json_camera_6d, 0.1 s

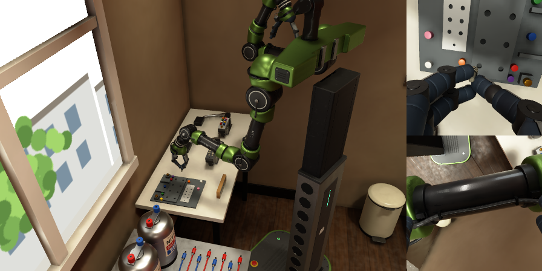R 404 -481 1747, 5 82 57, -71 -37 60, 126, tips 0 -75 146, 12 74 147, -12 74 147. L -124 170 1970, 10 85 51, -97 -4 25, 0, tips 0 6 145, 12 -9 147, -12 -4 145. Base. Camera 2261, -5 -82 -58
{"right": {"position": [0.404, -0.481, 1.747], "rotation": [-0.705, 0.439, -0.557, -0.707, -0.375, 0.599], "gripper": 0.126, "thumb": [0.000, -0.075, 0.146], "index": [0.012, 0.074, 0.147], "middle": [-0.012, 0.074, 0.147]}, "left": {"position": [-0.124, 0.170, 1.970], "rotation": [-0.234, 0.523, -0.820, -0.967, -0.040, 0.251], "gripper": 0.000, "thumb": [0.000, 0.006, 0.145], "index": [0.012, -0.009, 0.147], "middle": [-0.012, -0.004, 0.145]}, "base": [0.000, 0.000, 0.000]}

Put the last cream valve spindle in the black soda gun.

{"right": {"position": [0.404, -0.481, 1.746], "rotation": [-0.705, 0.438, -0.558, -0.707, -0.376, 0.599], "gripper": 0.126, "thumb": [0.000, -0.075, 0.146], "index": [0.012, 0.074, 0.147], "middle": [-0.012, 0.074, 0.147]}, "left": {"position": [-0.080, 0.130, 2.003], "rotation": [-0.310, 0.513, -0.800, -0.945, -0.076, 0.317], "gripper": 0.000, "thumb": [0.000, 0.002, 0.144], "index": [0.012, -0.002, 0.144], "middle": [-0.012, -0.003, 0.144]}, "base": [0.000, 0.000, -0.001]}
